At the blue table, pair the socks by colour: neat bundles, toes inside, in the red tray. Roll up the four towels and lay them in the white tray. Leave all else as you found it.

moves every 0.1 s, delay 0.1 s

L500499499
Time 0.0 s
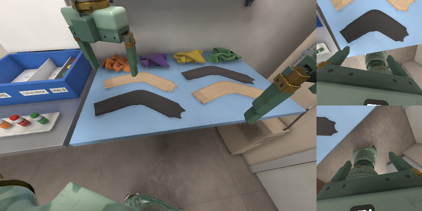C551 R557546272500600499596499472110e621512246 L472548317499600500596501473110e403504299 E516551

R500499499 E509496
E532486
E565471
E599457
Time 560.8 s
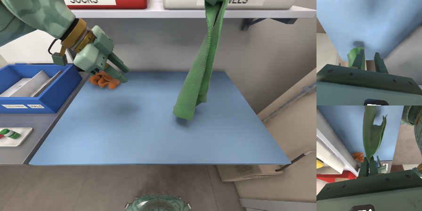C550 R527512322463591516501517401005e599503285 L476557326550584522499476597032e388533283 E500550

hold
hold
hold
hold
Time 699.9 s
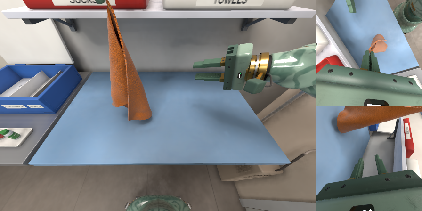C550 R532553326418535546461408502034e632558261 L477512321530594515433532433003e408501284 E500550

hold
hold
hold
hold
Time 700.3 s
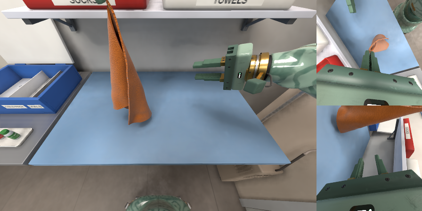C550 R532553326418535546461408502034e632558261 L477512321530594515433532433003e408501284 E500550

hold
hold
hold
hold
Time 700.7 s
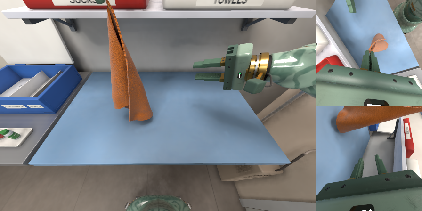C550 R532553326418535546461408502034e632558261 L477512321530594515433532433003e408501284 E500550

hold
hold
hold
hold
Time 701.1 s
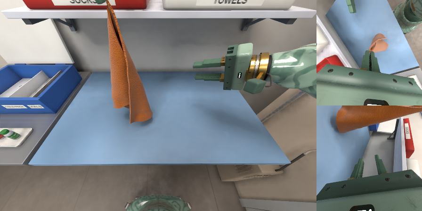C550 R532553326418535546461408502034e632558261 L477512321530594515433532433003e408501284 E500550

hold
hold
hold
hold
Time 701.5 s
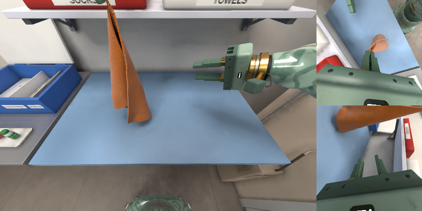C550 R532553326418535546461408502034e632558261 L477512321530594515433532433003e408501284 E500550

hold
hold
hold
hold
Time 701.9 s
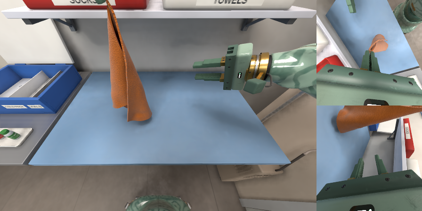C550 R532553326418535546461408502034e632558261 L477512321530594515433532433003e408501284 E500550

hold
hold
hold
hold
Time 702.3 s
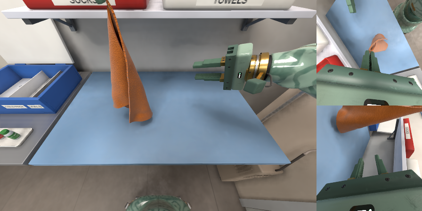C550 R532553326418535546461408502034e632558261 L477512321530594515433532433003e408501284 E500550

hold
hold
hold
hold
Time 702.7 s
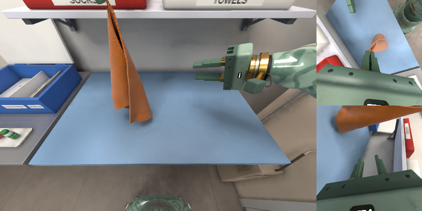C550 R532553326418535546461408502034e632558261 L477512321530594515433532433003e408501284 E500550

hold
hold
hold
L500498499499494499500
L501497499497487498500
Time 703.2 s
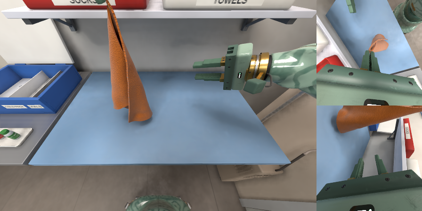C550 R532553326418535546461408502034e632558261 L477512321530594515434532432003e408501284 E500550

L501496498495483497500
L501495498494481496500
L501494498493479496500
L502494498492477496500
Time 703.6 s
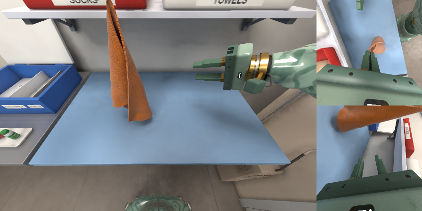C550 R532553326418535546461408502034e632558261 L478510320530594516455529416003e409500284 E500550

L502494498492475496500
L501494498492473495500
L501493497491472495500
L502493497490472495500
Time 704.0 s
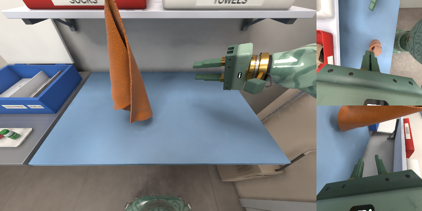C550 R532553326418535546461408502034e632558261 L478508320531594516492520402003e410500284 E500550

L502493498491472495500
L501494498491472495500
L501494498491473495500
L502493498491473495500
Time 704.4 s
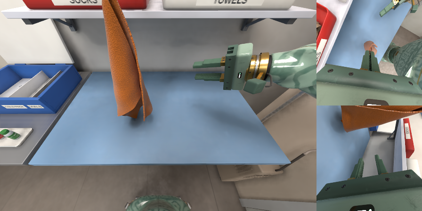C550 R532553326418535546461408502034e632558261 L479505319531594516533505406003e412499285 E500550

L502494497491474495500
L501494497492476495500
L501495498492478496500
L501495498493480496500
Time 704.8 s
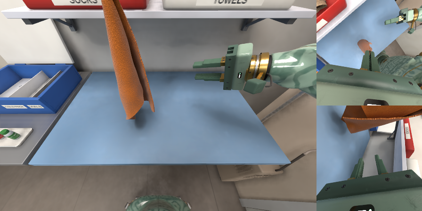C550 R532553326418535546461408502034e632558261 L479503318532593516565491424003e413498285 E500550

L501496498494482497500
L501496499495485497500
L501497499497491498500
hold
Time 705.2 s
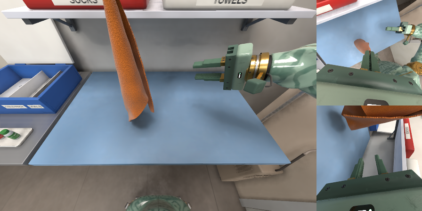C550 R532553326418535546461408502034e632558261 L480501318533593516580482443003e414498285 E500550

hold
hold
R500499499500500501500
R499499498498499502500
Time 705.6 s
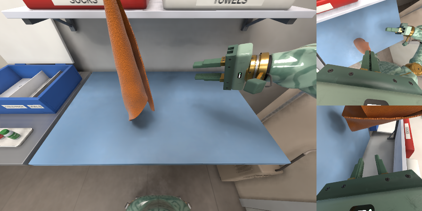C550 R532553326418535546462408502034e632558261 L480501318533593516581481444003e414498285 E500550

R497499495496499503500
R495499493494499505500
R493498491491498507500e501498499
R492497489488497509500e501496500
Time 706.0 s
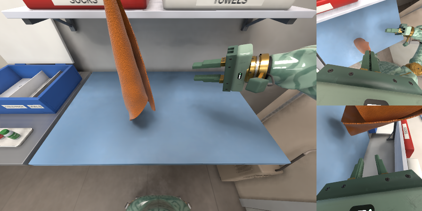C550 R530553324416533543467406508034e632559261 L480501318533593516581481444003e414498285 E500550

R491495487486497510500e501498500
R491494485484496512500
R490492484481496514500e500499499
R490490484478497515500e501497499
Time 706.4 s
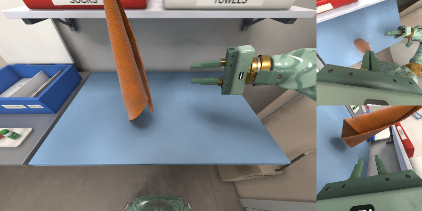C550 R527551319409527532482406528034e632558261 L480501318533593516581481444003e414498285 E500550

R491487485476497516500e500498500
R492486486474497517500e500500500
R493484489472497518500e501499500
R495482491469497519500e500499500
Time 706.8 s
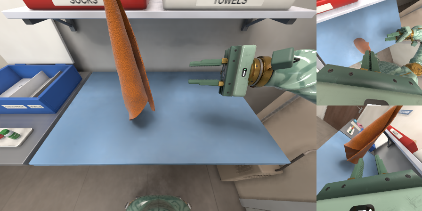C550 R523546313403514521501420560034e632557261 L480501318533593516581481444003e414498285 E500550

R497481494467498520500e501500499
R499481498465499520500e502499498
R501482503463500520500e501500499
R503483507461500520500e500500499
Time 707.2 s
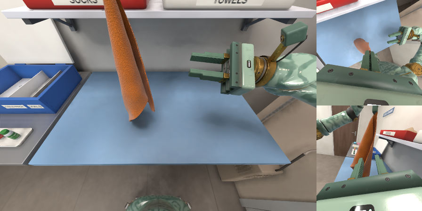C550 R522538311402495517517462591034e633556260 L480501318533593516581481444003e414498285 E500550

R505487511459500520500e500500499
R507491515458501520500e501499498
R507496518457502519500e500501499
R508501520456502518500e500500499
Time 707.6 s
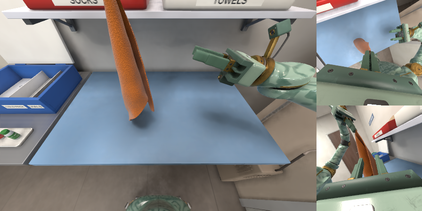C550 R524533317406480526521527594034e633556260 L480502318533593516581481444003e414498285 E500550

R508506521455501518500e501499499
R508511521455501517500e501499499
R508516520455502516500e501499499
R507521517456502515500
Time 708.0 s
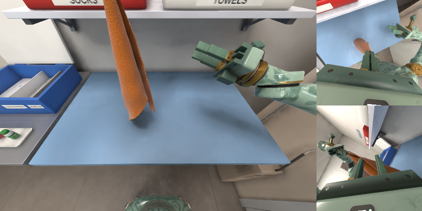C550 R528537326412480542508583555034e633555260 L480501318533593516581481444003e414498285 E500550

R506525513456501514500
R505527510457501513500
R504528506458501512500
R502528502460500512500e501498497
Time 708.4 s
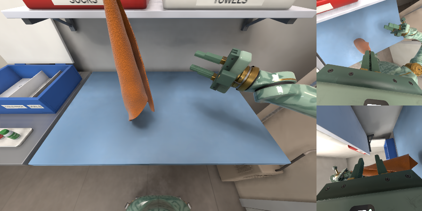C550 R530548332415494553490599494034e634555259 L480501318533593516581481444003e414498285 E500550

R501527498462500511500e500501498
R499526495464500511500
R498524492465499510500
R498521490467499509500
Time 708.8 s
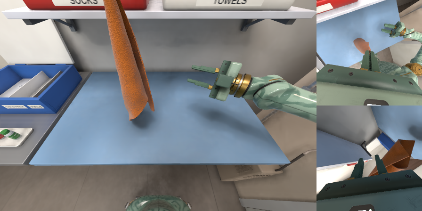C550 R530560331415510552474578443034e634555258 L480502318533593516581481444003e414498285 E500550

R498518489471499508500
R498515489474499508500
R497512489476499507500e501497500
R497510489479499506500e500496501
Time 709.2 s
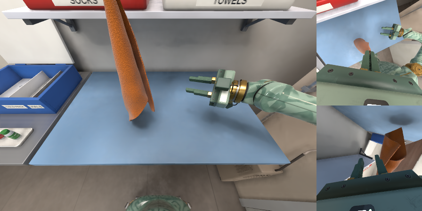C550 R529567326412520544468544416034e634555258 L480502318533593516581481444003e414498285 E500550

R498508490482499505500e500498500
R498505491486499504500e501499499
R498503493489499503500e500499500
R499502495492499502500
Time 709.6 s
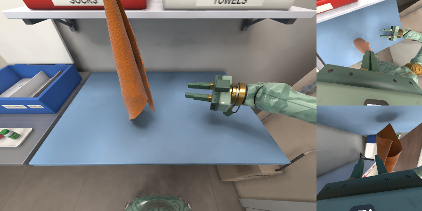C550 R528570322410524537467520408034e634554258 L480501318533593516581481444003e414498285 E500550

R499501497495500502500
hold
hold
hold
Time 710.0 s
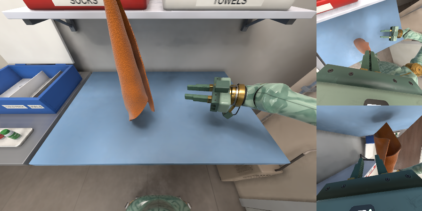C550 R528571322410524536466513407034e634554258 L480502318533593516581481444003e414498285 E500550

R497501498503499498500
R493502496508498495500
R491503496517496492500
R490503495526494488500
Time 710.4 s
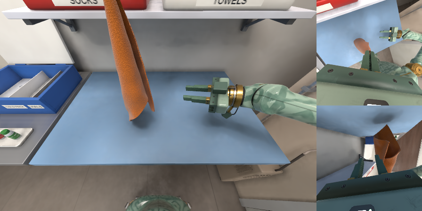C550 R526572321410525536469522408034e634554259 L480502318533593516581481444003e414498285 E500550

R489503495531492486500
R489503494534492484500
R488504494536491483500
R487503494537490482500
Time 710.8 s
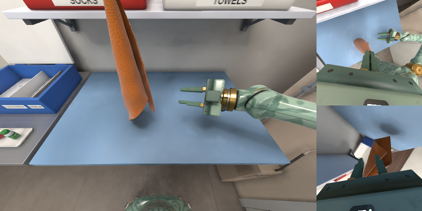C550 R522573319411527538486561422034e633555261 L480502318533593516581481444003e414498285 E500550

R487504494538489481500
R487504494539489481500
R486504494539489481500e493505511
R486504494539489480500
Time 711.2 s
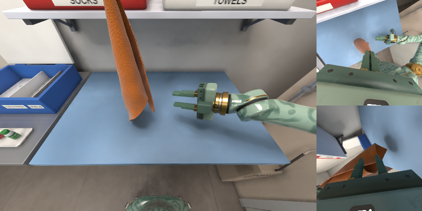C550 R516575316413529539520595475034e630558265 L480502318533593516581481444003e414498285 E500550

R486504494539488480500
R487505493538488480500
R487504493537488480500
R487504494536488480500
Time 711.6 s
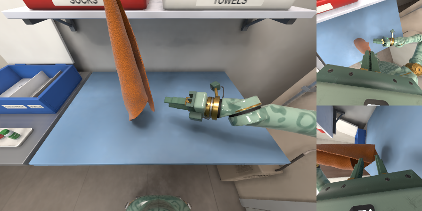C550 R510577314414531541546582534034e627559270 L480501318533593516581481444003e414498285 E500550

R487504494534489481500
R488504494533489482500e491495514
R489503495530489483500
R490503495528490484500
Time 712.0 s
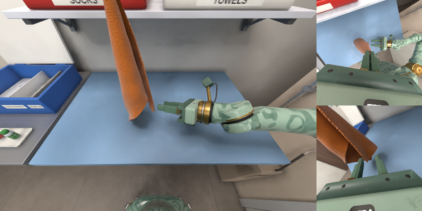C550 R505579311416532543553540575034e623559275 L480501318533593516581481444003e414498285 E500550

R491502495525491485500
R492502495522492487500
R495501497513495492500
hold
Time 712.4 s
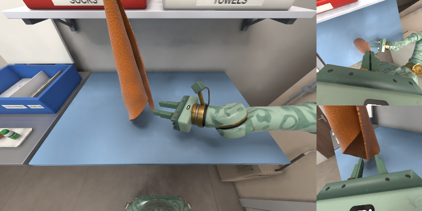C550 R501580310417534544547501588034e619556281 L480501318533593516581481444003e414498285 E500550

R500500500500500500500
hold
hold
R493502503
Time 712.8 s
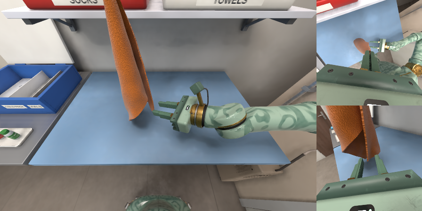C550 R501580310417534544546499589034e619556281 L480501318533593516581481444003e414498285 E500550

R485505507
R482506509
R483506508499500501500
R490503504 L500499499
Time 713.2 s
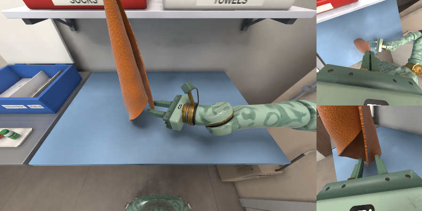C550 R496582312417534544546499589034e614558285 L480501318533593516581481444003e414498285 E500550

hold
R500499500
hold
R500500499500500500488
hold
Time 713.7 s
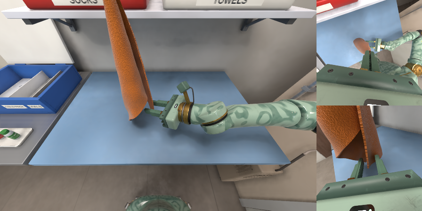C550 R494583314416534543546501589034e611560287 L480501318533593516581481444003e414498285 E500550

R500499499
R500499500500500500478
hold
hold
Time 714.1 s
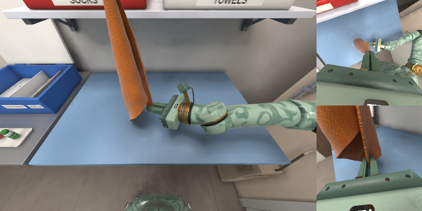C550 R494583314416534543546501589008e611560287 L480501318533593516581481444003e414498285 E500550

hold
hold
hold
hold
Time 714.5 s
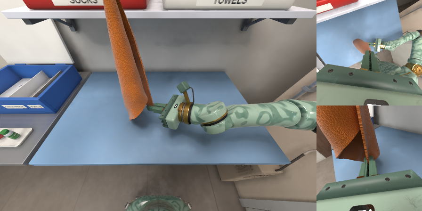C550 R494583314416534543546501589003e611560287 L480501318533593516581481444003e414498285 E500550

hold
hold
R501500499
hold
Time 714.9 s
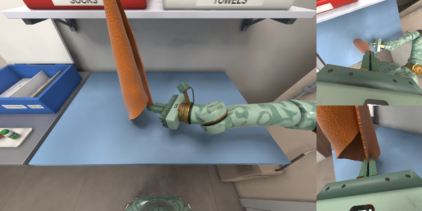C550 R494583314416534543546501589003e611560287 L480501318533593516581481444003e414498285 E500550

hold
hold
hold
hold
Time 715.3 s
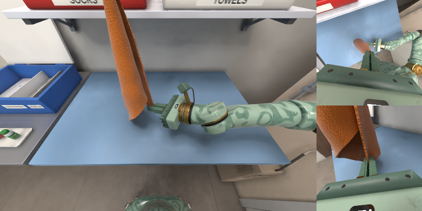C550 R494583314416534543546501589003e612560286 L480501318533593516581481444003e414498285 E500550

R500499500
hold
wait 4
R507495499501498497500 L497499498500501501500
R514490500502496495500 L494498496501502501500
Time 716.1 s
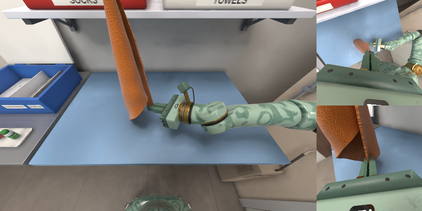C550 R494583314416534543546501589003e612560286 L480501318533593516581481444003e414498285 E500550

R519488502502494494500e515462493 L492498495502503501500
R519489505503493494500e515460491 L490499494502503501500
R520488508504493495500e514458489 L489499494502503502500
R519486510505492495500 L488499493502504502500
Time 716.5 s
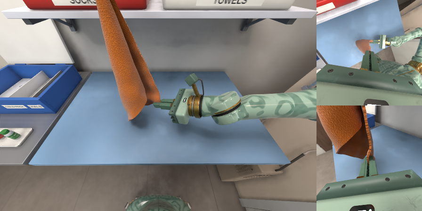C550 R501579315416539538539494592003e617546284 L477501317532593517579484440003e411498284 E500550

R518483513506491495500 L488499491502504502500
R516481516508490496500 L486499491503504502500
R513478516510489497500 L483501489503504502500
R511477516511488498500 L481504488502504502500
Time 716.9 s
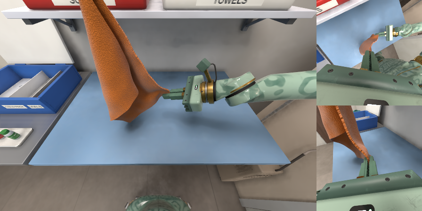C550 R509572320414540531526484595003e619526279 L472501313530594519575488435003e407498281 E500550

R508476516513487499500 L480506487502505502500
R505475517515486500500 L479508487503505503500
R501476518517488502500e495499504 L480510487503505503500
R497477519519491504500e502514507 L480512487503505503500
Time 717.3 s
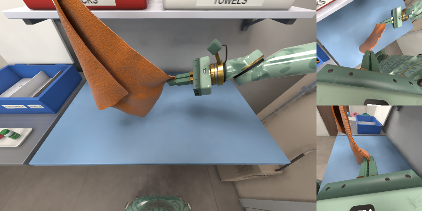C550 R512562328409536522509466594003e613508277 L463504308529594520571493430003e399500277 E500550

R494480520521493507500e506529511 L481517488503505502500
R490483520524494510500e507539514 L480521488503505502500
R488487521526496513500e505550516 L482525490502505503500
R487489523527497515500e499554518 L486527492502505503500
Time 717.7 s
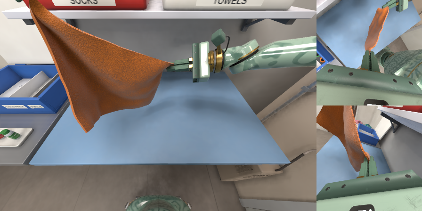C550 R510555335405525519502443582003e614518282 L456510304528593523567499426003e389507273 E500550

R488491529527500515500 L492527494503505503500
R487494535525503513500 L496529496503505502500
R483497541524507512500 L500530498503505502500
R478498543523510512500 L501531499503505502500
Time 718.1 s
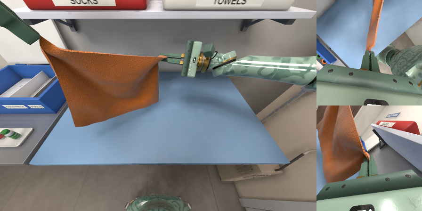C550 R504551349402496521515415551003e610539290 L451523301525593525561505421003e382515270 E500550

R473499542521512510500 L502529498502505502500
R468499540518513507500 L503527498502505502500
R466499536515512504500 L504523499503504502500
R465498532512510501500 L506520500503504502500
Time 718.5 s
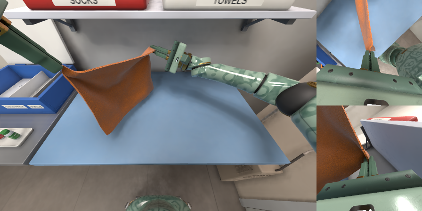C550 R493550366408475529531407519003e593557298 L452536300524593527554510417003e380522270 E500550

R467498525510509499500 L510517499503504502500
R468498520508509499500 L513515499502504502500
R471498515507508499500 L516513499502504501500
R473497511506506498500 L516512500502504501500
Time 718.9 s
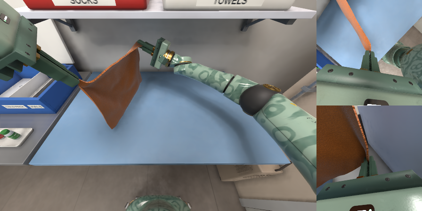C550 R479550378412470536532405500003e574561303 L456544300523593529549515414003e380525272 E500550

R475498508505505498500 L516510500502503501500
R478498505503505499500 L515508499502502501500
R486499502 L510504499501502501500
R495499500501501500500
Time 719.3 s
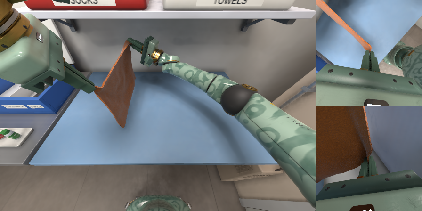C550 R468549382414469540530405490003e561562303 L463548301523592531545518413003e384526277 E500550

R500499499
hold
R500499499500501500500
hold
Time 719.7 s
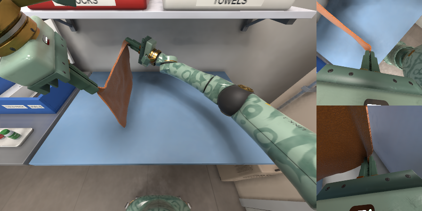C550 R467549382414469541530405490003e559562303 L463549301523592531544518412003e385526278 E500550

hold
R501499500
hold
hold
